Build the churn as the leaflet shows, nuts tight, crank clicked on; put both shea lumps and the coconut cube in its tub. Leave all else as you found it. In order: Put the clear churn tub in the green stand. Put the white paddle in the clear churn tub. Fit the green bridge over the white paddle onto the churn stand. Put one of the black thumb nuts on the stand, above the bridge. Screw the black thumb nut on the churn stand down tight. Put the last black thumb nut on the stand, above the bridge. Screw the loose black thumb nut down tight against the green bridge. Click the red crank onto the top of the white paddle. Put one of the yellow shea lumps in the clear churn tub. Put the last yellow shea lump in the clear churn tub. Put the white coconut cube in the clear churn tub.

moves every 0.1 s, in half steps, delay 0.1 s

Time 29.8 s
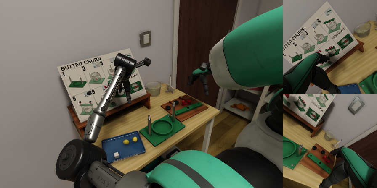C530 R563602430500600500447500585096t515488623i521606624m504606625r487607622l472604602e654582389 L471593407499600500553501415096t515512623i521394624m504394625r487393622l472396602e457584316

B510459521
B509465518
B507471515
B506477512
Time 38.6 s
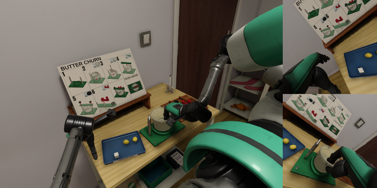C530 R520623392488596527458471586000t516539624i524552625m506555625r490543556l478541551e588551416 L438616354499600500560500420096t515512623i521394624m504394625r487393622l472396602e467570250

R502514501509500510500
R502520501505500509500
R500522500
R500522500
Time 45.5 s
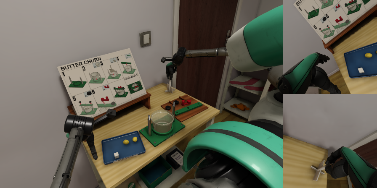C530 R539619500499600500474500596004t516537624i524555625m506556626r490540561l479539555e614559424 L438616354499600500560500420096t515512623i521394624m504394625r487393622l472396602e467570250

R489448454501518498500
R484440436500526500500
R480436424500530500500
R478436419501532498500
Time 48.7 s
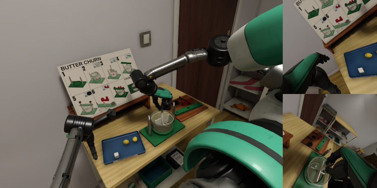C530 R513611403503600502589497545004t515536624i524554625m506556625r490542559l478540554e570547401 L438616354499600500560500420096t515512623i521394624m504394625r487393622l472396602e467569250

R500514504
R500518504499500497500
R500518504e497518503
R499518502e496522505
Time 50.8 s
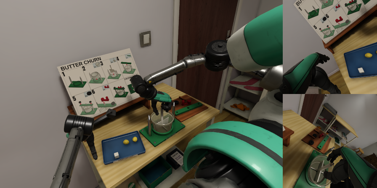C530 R513617404504600501589496545040t515519624i524574625m506574626r490542562l479539557e569552402 L438616354499600500560500420096t515512623i521394624m504394625r487393622l472396602e467570250

Rt500499500i500501500r500500502
Rr500500502l500500502
R500496500
R502482501498498499500r500499501
R502466501498494499500r500499501e508472497
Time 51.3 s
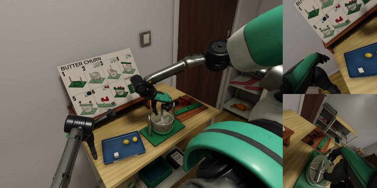C530 R513616404504600501589496545042t515518624i524575625m506575626r490542565l479539559e569551402 L438616354499600500560500420096t515512623i521394624m504394625r487393622l472396602e467570250

R505448504500484500500e516454498
R508434506499472502500r500499501e525438498
R515432511499464502500e536428498
R523436518498464499500e545426497
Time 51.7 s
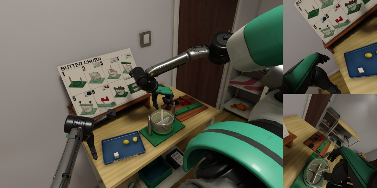C530 R515605405503600501581497559042t515518624i524575625m506575626r490540566l479539560e574539402 L438616354499600500560500420096t515512623i521394624m504394625r487393622l472396602e467570250

R534448528498464499500e558436507
R546466535498464499500
R552488542499464502500
R553508544499464502500e580500543
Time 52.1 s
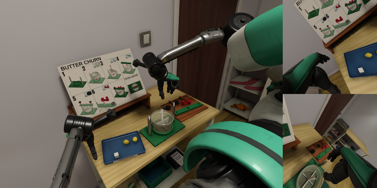C530 R522595411502600501562498579042t515518624i524575625m506575626r490540566l479539560e589529406 L438616354499600500559501420096t515512623i521394624m504394625r487393622l472396602e467569250

R551522544498464499500
R548530540498462499500
R547536538499464502500
R546542535499464502500
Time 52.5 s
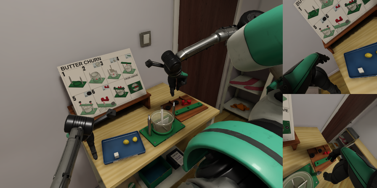C530 R533600421501600500537499593042t515518624i524575625m506575626r490540566l479539560e606531414 L438616354499600500559500420096t515512623i521394624m504394625r487393622l472396602e467569250

R544546534500464500500
R542548533500464500500
R539550530497464501500
R538552529497464501500
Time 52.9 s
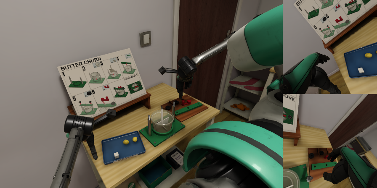C530 R543610428501600500511500599042t515518624i524575625m506575626r490540566l479539560e621537419 L438616354499600500559500420096t515512623i521394624m504394625r487393622l472396602e467569250

R538552529499464502500
R537554527499464502500e579554508
R533556525499464502500e576572506
R531560524499464502500e572572500
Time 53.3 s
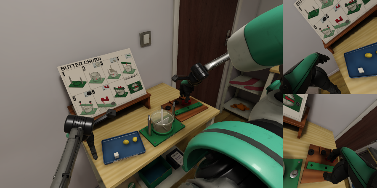C530 R550622434500600499483501599042t515518624i524575625m506575626r490540566l479539560e637548420 L438616354499600500560500420096t515512623i521394624m504394625r487393622l472396602e467570250

R529560523499464502500e565564491
R525560517499466502500e558556488
R517550512499478502500e532538492
R509534508e512516497
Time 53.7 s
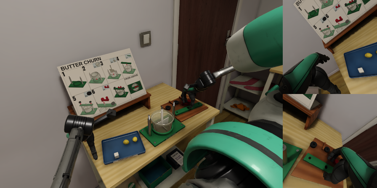C530 R556635439500600498459501591042t515518624i524575625m506575626r490540566l479539560e648559419 L438615354499600500559501420096t515512623i521394624m504394625r487393622l472396602e467569250

R504520502
R499504502
hold
hold
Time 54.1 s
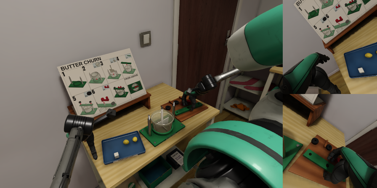C530 R557639440499600498457501590042t515518624i524575625m506575626r490540566l479539560e649561419 L438616354499600500560500420096t515512623i521394624m504394625r487393622l472396602e467569250

R499504502503502499500t500503500i500498500m500497500
R500510504t500505500i500495500m500495500
R501514503t500505500m500495500
R500514500t500505500i500496500m500495500
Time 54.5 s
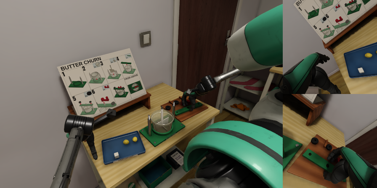C530 R557641440500600499458500591034t515522624i524571625m506571626r490540566l479539560e648561419 L438616354499600500560500420096t515512623i521394624m504394625r487393622l472396602e467569250

R500508500t500504500i500496500m500495500
Rt500504500i500496500m500494500
R500500500t500505500i500496500m500494500
Rt500500499i500495500m500500499
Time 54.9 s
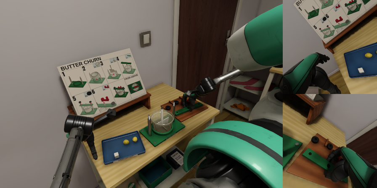C530 R557642440500600499458500591028t515525625i524568625m506567626r490540566l479539560e647561420 L438616354499600500560500420096t515512623i521394624m504394625r487393622l472396602e467569250

R500498500t500505499i500499500m500497499
R500484500t501512497i499497499m500495498r500500498l500501498
R500466500t502518496i499495498m500492497r500500497l501500497
R497444497500498500500i499493498m500492497r500500497l501501497
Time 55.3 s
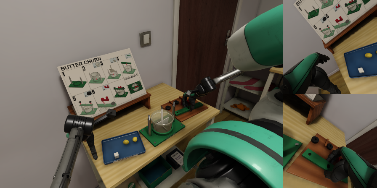C530 R557640441500600499458500591026t515526624i524567625m506567626r490540565l478539559e648561419 L438616354499600500560500420096t515512623i521394624m504394625r487393622l472396602e467569250

R494424493500494500500t501516496m500491497r500500497l501501497
R489408491500494500500r500500497
R482402486500494500500m499491497r500500497l500500498
R475402478500494500500r500500497l500500498e493462497
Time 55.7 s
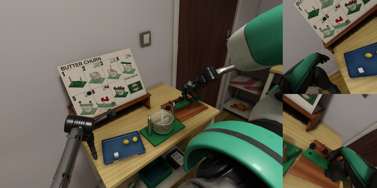C530 R555623439499600500455500589025t515526624i524567625m507566626r490540561l479540555e651556417 L438616354499600500560500420096t515512623i521394624m504394625r487393622l472396602e467569250

R467406471500492500500e476458501
R457414464500492500500r500501497l500501498e463456504
R446422457500494500500
R439434450500494500500
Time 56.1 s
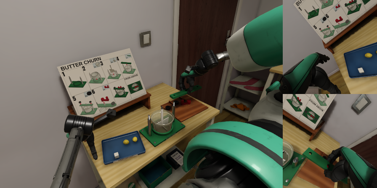C530 R547603432499600500450500587025t515526624i524567625m506566626r490541558l479541553e643546418 L438616354499600500560501420096t515512623i521394624m504394625r487393622l472396602e467570250

R433450443500494500500r499501499l500501498
R426466438500492500500
R423482436500492500500e413464500
R422500434500494500500r500501499
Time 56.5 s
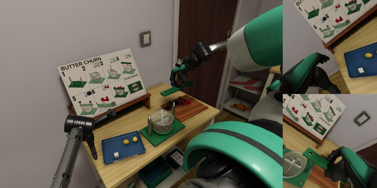C530 R532594419499600500446500584025t515526624i524567625m506566626r490542557l478542551e626538419 L438616354499600500560500420096t515512623i521394624m504394625r487393622l472396602e467570250

R425516435499494502500
R437530445499494502500
R450538459499496502500
R469538476
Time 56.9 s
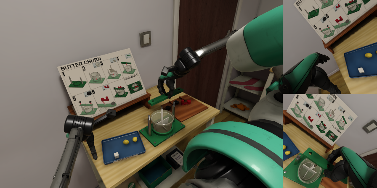C530 R517598406499600499442500582025t515526624i524567625m506566626r490542556l478542551e609537418 L438616354499600500560500420096t515512623i521394624m504394625r487393622l472396602e467570250

R486530487500498500500
R497516497
hold
R502500501
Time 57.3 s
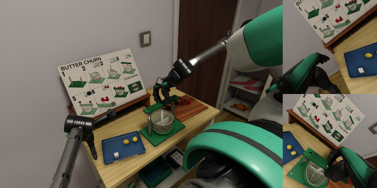C530 R514604404499600499442500581025t515526624i524567625m506566626r490542556l478542551e606539418 L438616354499600500559500420096t515512623i521394624m504394625r487393622l472396602e467570250

hold
R500500500
R500508500500498500500
R500518500500496500500
R500522500
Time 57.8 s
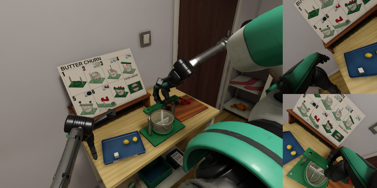C530 R514605404499600499441500581025t515526624i524567625m506566626r490542556l478542551e605540418 L438616354499600500560500420096t515512623i521394624m504394625r487393622l472396602e467570250

R500522500
R501520498
R501518498
R500510500
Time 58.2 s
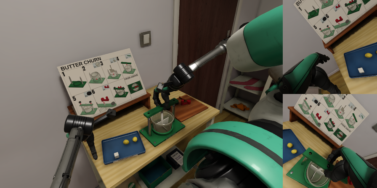C530 R514610404499600499440500580025t515526624i524567625m506566626r490542556l478542551e605541419 L438616354499600500560500420096t515512623i521394624m504394625r487393622l472396602e467570250

hold
R502500501t500516496r500501500
hold
hold
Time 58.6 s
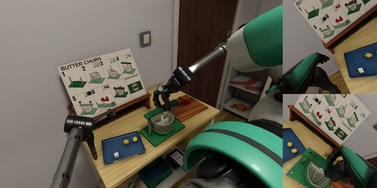C530 R514611404499600499440500580025t515526624i524567625m506566626r490543556l478542551e605542419 L438616354499600500560500420096t515512623i521394624m504394625r487393622l472396602e467570250

R500504500
R500512500
R500516500e494498498
R501514498e493498497
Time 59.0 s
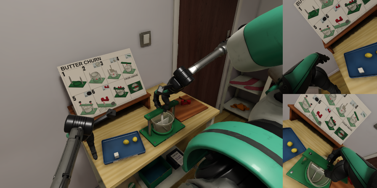C530 R514613404499600499440500580025t515526624i524567625m506566626r490543556l478542551e604542419 L438616354499600500560500420096t515512623i521394624m504394625r487393622l472396602e467570250

R501508498
hold
R500500500
hold
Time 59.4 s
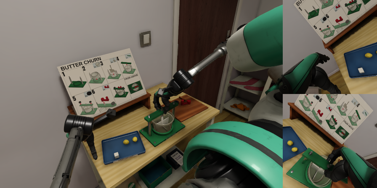C530 R514614404499600499440500580025t515526624i524566625m506566626r490543556l478542551e604542419 L438616354499600500560500420096t515512623i521394624m504394625r487393622l472396602e467570250

Rt500512497i499495499m500494498
Rt500504499i500498499m500498499
Rt500499500i500501500m500501500
Rt500499500i500501500m500501500
Rt500498500i500502500m500502500
Rt500498500i500503500m500502500
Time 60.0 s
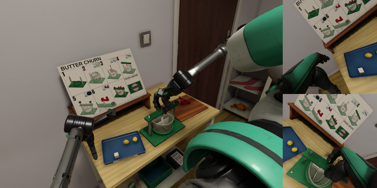C530 R514614404499600499440500580029t515524625i524568625m506568626r490543556l478542551e604542419 L438616354499600500560500420096t515512623i521394624m504394625r487393622l472396602e467570250

Rt500495500i500506500m500506500r500499501l500499501
Rt500490500i500511500m500511500r500500503
Rt500492500i500508500r500499504l500499504
Ri500505500r500497505l501497505
